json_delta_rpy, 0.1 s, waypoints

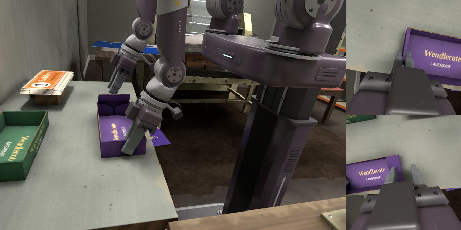R 445 -138 95, 41 1 -91, 6 -100 1, 41. L 416 128 26, 42 5 -91, 7 -100 -2, 10. Base. Camera 472 640 357, -28 -87 -41, -96 26 11

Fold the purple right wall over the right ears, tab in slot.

{"right": {"position": {"x": 1.5, "y": 5.6, "z": -0.2}, "rotation": {"roll": 0.2, "pitch": 0.0, "yaw": 0.2}}, "left": {"position": {"x": -0.3, "y": -0.5, "z": -5.2}, "rotation": {"roll": 0.2, "pitch": 0.2, "yaw": -0.2}, "grip": 0.09}, "base": {"forward": 0.0, "left": -0.1, "turn_left": 0.0}}
